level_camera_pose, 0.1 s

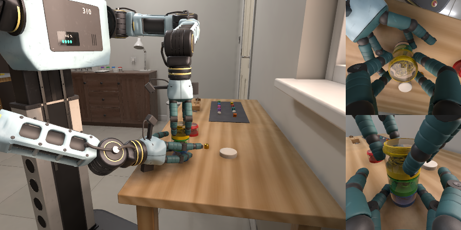R 14 259 587, 72 19 66, 68 0 -74, 112, tips 19 -66 131, 19 66 131, -19 30 137, -19 -30 137. L 17 203 589, 0 100 0, -4 0 100, 33, tips 19 24 131, 19 -26 131, -19 -26 131, -19 25 131. Base. Camera 1077, 0 27 96, 100 2 0
R504565397572519566568500426112t500500500i500500500m500500500r500500500 L504551397500600500496500600033t500500500i500500500m500500500r500500500 B500500500

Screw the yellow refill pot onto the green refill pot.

Rm500486498r500514498 L504551398500600500464500593044t500507500i500493500m500493500r500506500
